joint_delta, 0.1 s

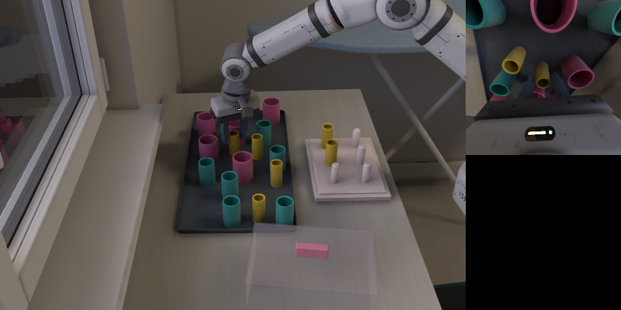R joints 22 46 76 -10 52 59, 673 -286 56, 6 -17 -98, 97 25 1, 36. Torso joints 372. Camera 796 889 821, -8 -82 -57, -99 13 -4

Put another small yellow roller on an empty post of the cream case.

R500500500500501500487
